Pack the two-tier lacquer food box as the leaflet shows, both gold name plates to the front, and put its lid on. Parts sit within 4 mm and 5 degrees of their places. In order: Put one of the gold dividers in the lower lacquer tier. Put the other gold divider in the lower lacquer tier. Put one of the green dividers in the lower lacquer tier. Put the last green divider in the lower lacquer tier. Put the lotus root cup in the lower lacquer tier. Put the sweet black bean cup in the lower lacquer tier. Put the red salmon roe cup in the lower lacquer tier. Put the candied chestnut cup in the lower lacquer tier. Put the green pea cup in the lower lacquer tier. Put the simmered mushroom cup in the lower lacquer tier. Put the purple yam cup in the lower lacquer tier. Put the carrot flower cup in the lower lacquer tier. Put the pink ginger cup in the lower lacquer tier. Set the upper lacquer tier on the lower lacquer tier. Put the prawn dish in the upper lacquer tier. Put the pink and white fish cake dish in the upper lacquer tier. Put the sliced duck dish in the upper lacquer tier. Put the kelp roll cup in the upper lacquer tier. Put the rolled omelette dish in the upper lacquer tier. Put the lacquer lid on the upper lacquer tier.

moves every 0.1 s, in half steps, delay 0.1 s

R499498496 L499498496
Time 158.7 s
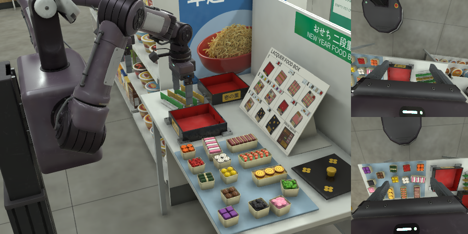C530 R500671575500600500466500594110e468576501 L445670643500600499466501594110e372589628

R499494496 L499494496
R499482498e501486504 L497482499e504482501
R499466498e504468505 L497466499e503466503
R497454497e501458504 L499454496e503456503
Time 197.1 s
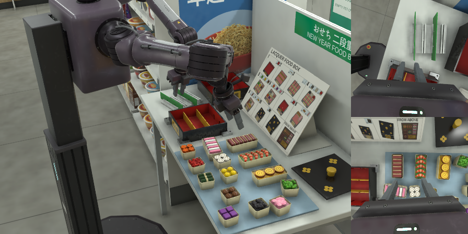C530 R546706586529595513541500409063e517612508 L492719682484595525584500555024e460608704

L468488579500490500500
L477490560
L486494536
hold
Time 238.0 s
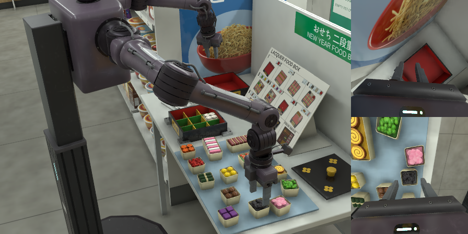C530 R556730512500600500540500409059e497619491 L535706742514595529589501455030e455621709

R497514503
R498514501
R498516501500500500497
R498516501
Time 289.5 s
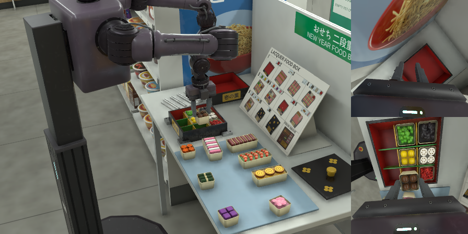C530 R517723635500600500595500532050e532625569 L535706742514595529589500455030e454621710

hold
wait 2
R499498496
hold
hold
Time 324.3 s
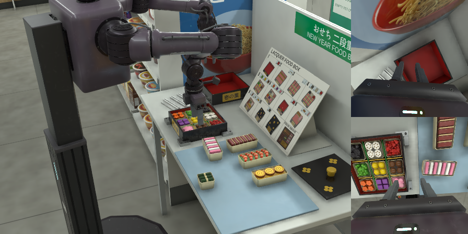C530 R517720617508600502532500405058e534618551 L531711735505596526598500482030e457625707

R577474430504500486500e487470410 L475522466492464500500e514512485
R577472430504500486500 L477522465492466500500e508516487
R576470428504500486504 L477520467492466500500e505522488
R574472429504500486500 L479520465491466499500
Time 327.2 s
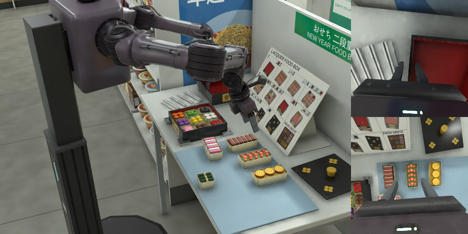C530 R559706580531595510532500405062e516612507 L523739722495599514595500531030e459640699

L494498500500500500470
hold
hold
hold
hold
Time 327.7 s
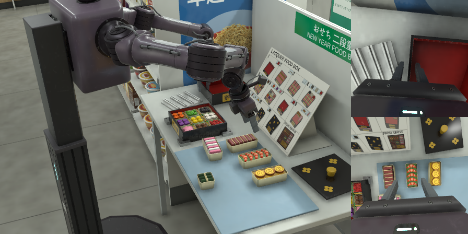C530 R559706580531595510532500405062e516612507 L522739722495599514595500531019e459640699

hold
hold
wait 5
L495496497
hold
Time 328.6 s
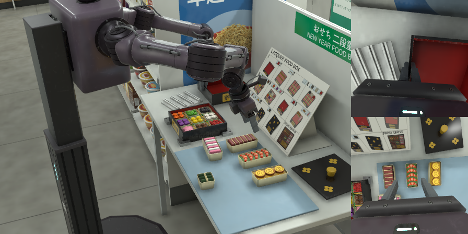C530 R559706580531595510532500405062e516612507 L522739722495599514595500531006e459640700

hold
hold
L496482499
L496464499
L498446507501506497500
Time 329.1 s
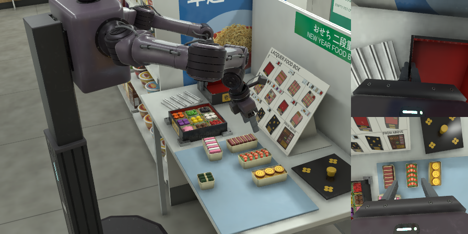C530 R559706580531595510532500405062e516612507 L522737722494599514595501531006e458639701

L493436511501516497500
L484434509499524496500
L474440504499530496500
L463460497499534498500e457474543
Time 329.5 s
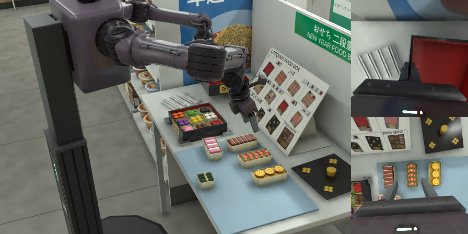C530 R559706580531595510532500405062e516612507 L520724723497599515599500517006e450632711

L459480488500536500500e459474536
R497498499 L456492480499534498500e460476533
L461496475499534498500
L470496470499534498500
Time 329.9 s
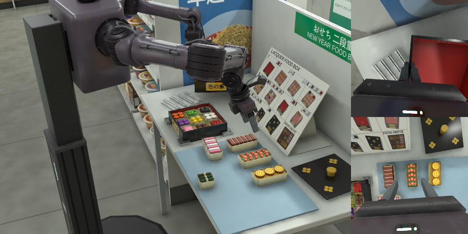C530 R559706580531595510532500405062e516612507 L511720720501599515599501490006e440627719

L477498465499534498500
L484498461499534498500
L491498457499534498500
L497496455499534498500
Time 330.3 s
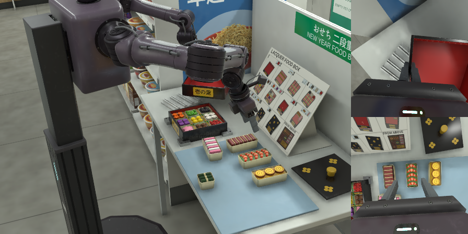C530 R559706580531595510532500405062e516612507 L507720712505599514593501463006e437626721

L498496454497534499500
L502496453497534497500
L502496451497534497500
L503498449497534499500
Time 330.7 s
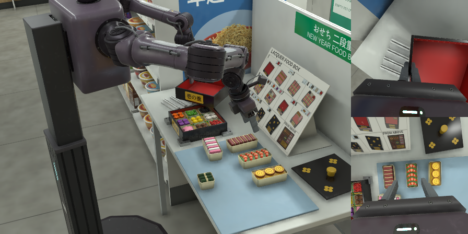C530 R559706580531595510532500405062e516612507 L508720702509599512580500439006e437626721

L505498448499534498500
L504496446499534498500
L504496446497534499500e523494487
L506496444497534499500
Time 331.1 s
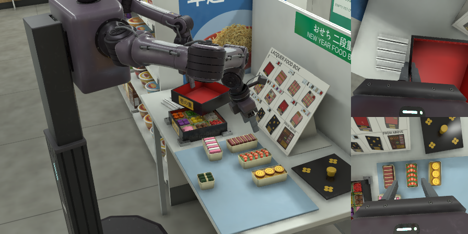C530 R559706580531595510532500405062e516612507 L509720690512599510560501420006e442626718

L505496442497534497500
L501498443497534499500
L500500446497532499500
L496506459497518499500
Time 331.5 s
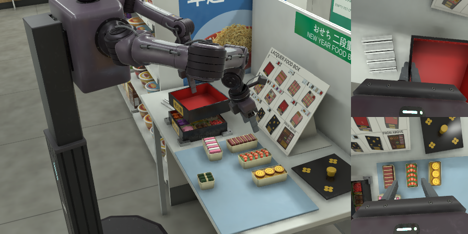C530 R559706580531595510532500405062e516612507 L510720678514599506537500407006e446626716

L492514475
L492510488
hold
L496498499496502501500
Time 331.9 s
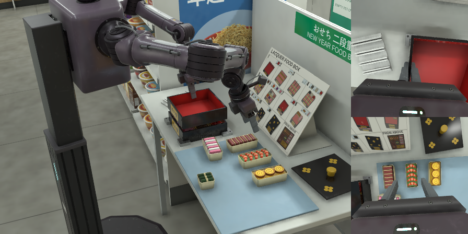C530 R559706580531595510532500405062e516612507 L510723673515599505532500405006e447627714

hold
L498496501
hold
hold
L498496501
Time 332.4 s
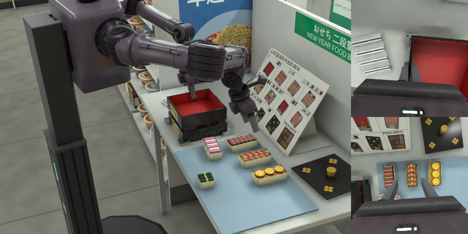C530 R559706580531595510532500405062e516612507 L510723673514599504532500405006e447627714

hold
L500498500
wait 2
L496496499
L496498499
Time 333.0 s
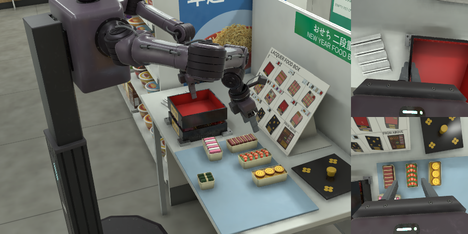C530 R559706580531595510532500405062e516612507 L510723673514599504532500405006e447627714

L496502501
L496506501
L496510499
L497510499
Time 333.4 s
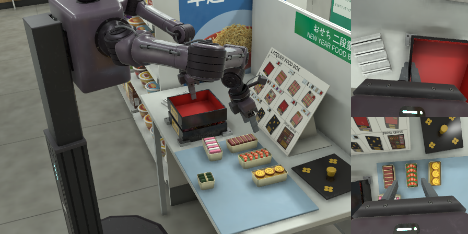C530 R559706580531595510532500405062e516612507 L510724673514599504532500405006e447628714

L497510499
L498506501
hold
hold
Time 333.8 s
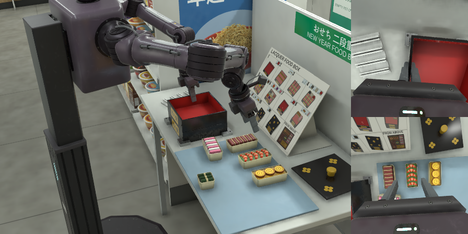C530 R559706580531595510532500405062e516612507 L510727673514599504532500405006e448629714

hold
L497496499
L497496499500500500518
hold
hold
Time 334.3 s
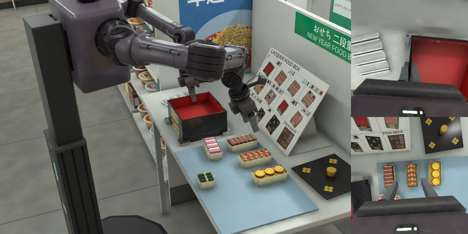C530 R559706580531595510532500405062e516612507 L510727673514599505532500405006e448629714

hold
hold
hold
R498500501 L496496501
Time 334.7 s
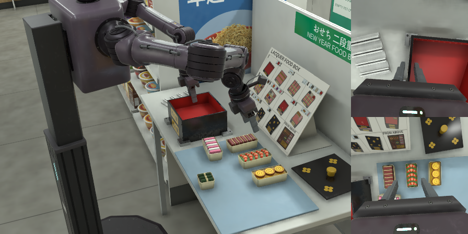C530 R559706580531595510532500405062e516612507 L510726673514599504532500405024e448629714

R500512500498500507500 L496476501
R501528497494502514500 L494452500501502497500
R503542497492502521500 L485436505501512496500
R503554497492500528500 L473430515501524496500
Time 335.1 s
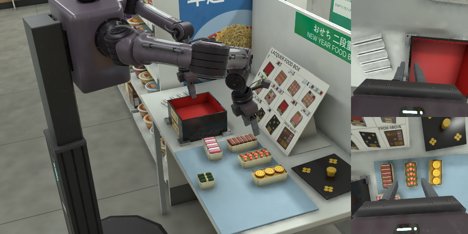C530 R560712579521598506531499405062e521612513 L508717673516599504528500404024e445625716

R504556499492500530500 L455446531502532493500
R503552497491500526500 L438472542502534493503
R503542497493500517500 L429486549500534494500
R504532499497500509500 L427490550500534492504e389488534
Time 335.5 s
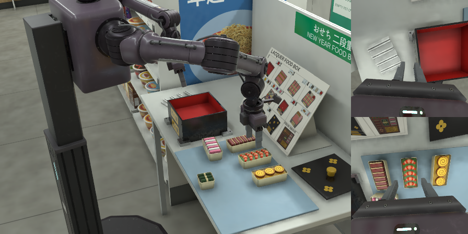C530 R561724579502600500531500405062e527615524 L497709682521598501503500400025e426620726

R500516500 L427492550500534492500e384486525
R497504499 L427490548498536492500
L429490547498536492500
R499498498500500500500 L429490549498534492500
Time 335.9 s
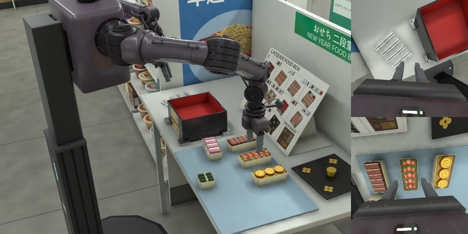C530 R562727579500600500531500405062e528617526 L481707692527596493476500403028e398618729

L431492549498534492500
L435492545498532494503
L446494536499520496500
L460494527
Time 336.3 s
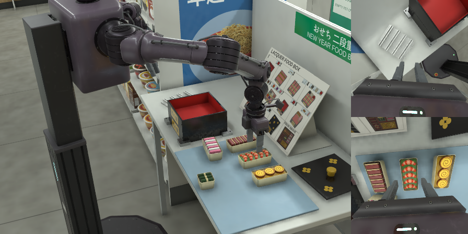C530 R562727579500600500531500405062e528617526 L467706702529594485456500410028e376618723

L477496513
hold
hold
hold
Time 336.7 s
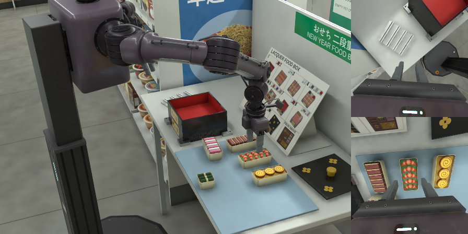C530 R562727579500600500531500405062e528617526 L464705704529595485455500410031e373618722

hold
hold
R497498499
hold
hold
R499500498
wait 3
R499504498
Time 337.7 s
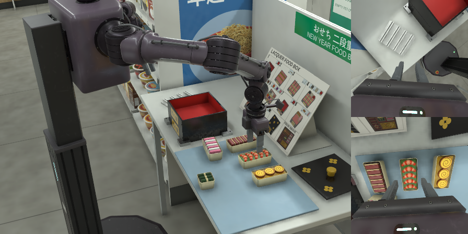C530 R562727579500600500531500405062e528617526 L464705704529595485456500410031e373618722

R499510498
R499514498
R499514498
R500514500
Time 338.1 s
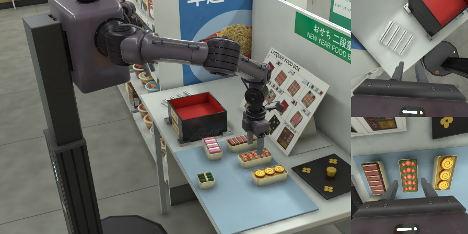C530 R562730579500600500531500405062e529618527 L464705704529595485456500410031e373618722

R500514500500502500500
R500514500
R497514499
R497512499
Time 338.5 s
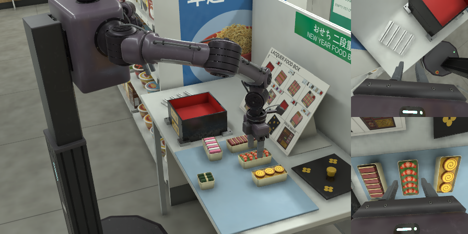C530 R562733579500600500531500405062e529620529 L464705704529595485456500410031e373618722

R499512498
R499514498e504500513
R497514499e504504511
Re502504508
